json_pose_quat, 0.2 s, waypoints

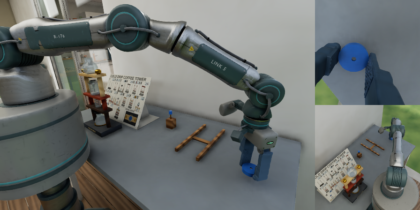R 299 -689 51, 5 5 -100, 75 65 7, 48. Base. Camera -196 -686 423, 79 51 -34, 52 -85 -7
{"arm": {"position": [0.299, -0.689, 0.051], "rotation": [0.013, 0.415, 0.909, 0.035], "gripper": 0.048}, "base": [0.000, 0.000, 0.000]}

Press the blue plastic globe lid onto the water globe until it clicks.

{"arm": {"position": [0.299, -0.689, 0.056], "rotation": [0.012, 0.415, 0.909, 0.035], "gripper": 0.042}}
